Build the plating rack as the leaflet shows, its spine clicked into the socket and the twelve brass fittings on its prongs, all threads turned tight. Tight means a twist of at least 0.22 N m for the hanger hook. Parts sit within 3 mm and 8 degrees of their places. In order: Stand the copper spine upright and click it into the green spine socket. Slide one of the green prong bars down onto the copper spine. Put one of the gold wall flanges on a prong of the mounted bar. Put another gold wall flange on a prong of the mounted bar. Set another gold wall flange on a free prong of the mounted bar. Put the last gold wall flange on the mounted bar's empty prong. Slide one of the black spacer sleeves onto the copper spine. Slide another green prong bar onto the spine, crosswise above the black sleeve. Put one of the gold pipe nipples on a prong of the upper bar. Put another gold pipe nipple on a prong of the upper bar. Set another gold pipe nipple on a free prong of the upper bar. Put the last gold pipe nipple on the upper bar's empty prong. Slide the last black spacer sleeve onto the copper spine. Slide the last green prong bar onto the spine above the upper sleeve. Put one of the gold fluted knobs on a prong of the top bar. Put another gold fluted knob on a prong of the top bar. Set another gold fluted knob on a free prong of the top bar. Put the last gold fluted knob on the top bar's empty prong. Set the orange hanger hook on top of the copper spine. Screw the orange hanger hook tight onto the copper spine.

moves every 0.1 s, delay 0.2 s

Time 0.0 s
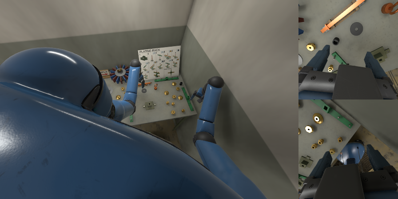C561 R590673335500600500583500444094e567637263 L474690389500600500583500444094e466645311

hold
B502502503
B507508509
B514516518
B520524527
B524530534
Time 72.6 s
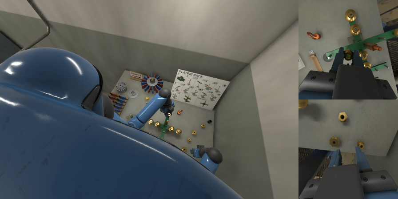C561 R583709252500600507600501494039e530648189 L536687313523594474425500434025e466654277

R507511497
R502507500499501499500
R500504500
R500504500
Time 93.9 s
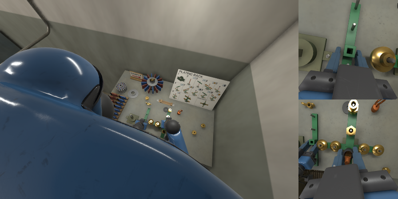C561 R531690301503594534600499493035e553654206 L488727315518584551595499468032e422639242

hold
hold
R500498500 L500499500
R500492500 L500493500
R500483500500501500500 L500484500
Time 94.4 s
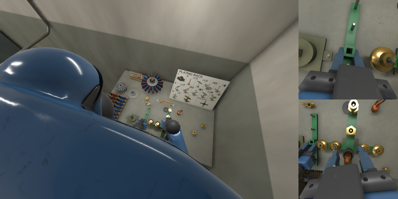C561 R531690301503594534600499493051e553654206 L488727315518584551595499467026e422639242

R500470501500502500500 L500472500
R502459501500504500500 L501460500
R506453502500508500500 L502452501
R513454505500511500500 L504449502
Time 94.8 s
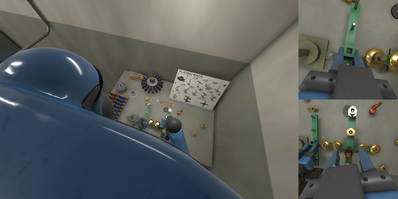C561 R531678301504594534599500490051e551654210 L488716315518584551595499468026e419636240

R521465509500512500500 L509449504501502500500
R529481512500511500500 L514453506501505500500
R536497515500512500500 L515464506500510500500
R540510516499513500500 L516475505500515500500
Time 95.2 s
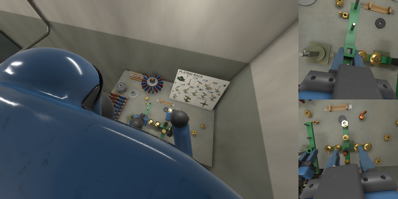C561 R540663304509594534596500474051e549654221 L492694316520584551593500464026e417634239

R543520515500515500500 L517481505501518500500
R545525515500516499500 L517484505501518500500
R546529513500517499500 L517487505501518500500
R547530510500518499500 L518488505500518499500
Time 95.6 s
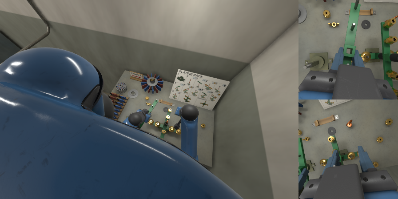C561 R558670311516594530588500453051e550653224 L498685319532584544582500442026e426637234

R547530506500518500500 L518489504500518499500
R547530502501517500500 L518490502501518500500
R547530498501517499500 L518490499501518500500
R547530493500517499500 L518490497500518500500
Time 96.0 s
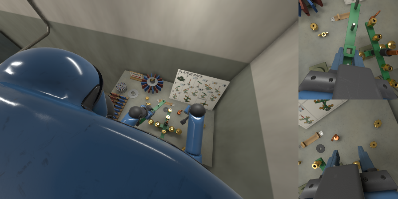C562 R579683314523594525573500432051e553653225 L507681320543583534563500422026e435642235

R546529490500517500500 L517490495500518500500
R546529488500517500500 L516489494500518500500
R545531487500516499500 L515489492500517500500
R543533487500514499500 L515490490500517500500
